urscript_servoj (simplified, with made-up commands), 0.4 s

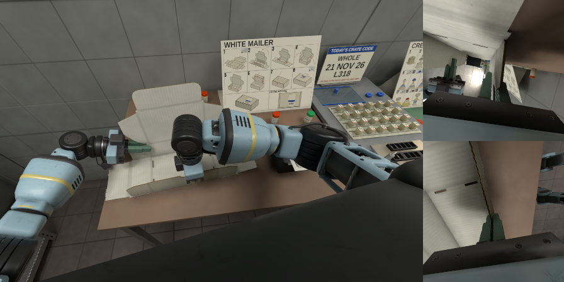R joints 78 18 -76 101 61 -98 -11, 419 -32 852, 0 1 -100, -100 2 0, 3. L joints 62 22 -36 56 109 -76 -89, 571 104 862, -1 -94 -33, 100 -1 0, 9. Torso joints 458. Base. Head -15 52. Camera 154 -20 1367, 60 -16 -79, -26 -97 0
right: servoj([1.3678, 0.3120, -1.3279, 1.7645, 1.0626, -1.7059, -0.1961])
right: rq_move(249)
left: servoj([1.0790, 0.3798, -0.6260, 0.9856, 1.9038, -1.3231, -1.5600])
left: rq_move(233)
set_torso([0.458])
set_base([0.000, 0.000, 0.0000])
set_head([-0.2617, 0.9064])

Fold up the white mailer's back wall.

right: servoj([1.3693, 0.3062, -1.3353, 1.7570, 1.0575, -1.7112, -0.1943])
right: rq_move(255)
left: servoj([1.0773, 0.3724, -0.6306, 0.9867, 1.9004, -1.3247, -1.5566])
left: rq_move(255)
set_base([0.000, 0.000, 0.0001])
